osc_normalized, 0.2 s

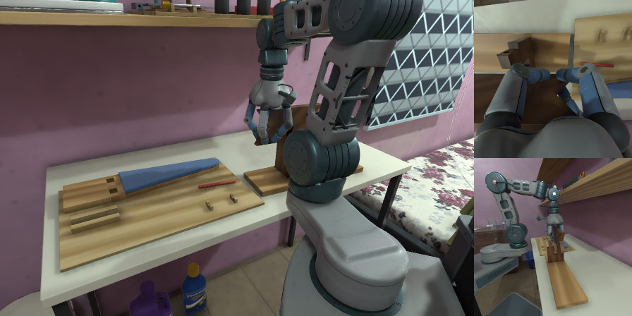R 292 -325 148, -1 -2 -100, 100 -6 -1, 23, tips 0 -20 157, 21 0 156, 0 21 157, -21 0 158. Base. Camera 173 399 447, 24 -86 -45, -96 -29 3

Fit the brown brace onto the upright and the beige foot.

[-0.026, 0.034, -0.119, -0.009, 0.012, -0.013, 0.90, 0.000, 0.000, 0.000, 0.000, 0.000, 0.000, 0.000, 0.000, 0.000, 0.000, 0.000, 0.000, 0.000, 0.000, 0.000]
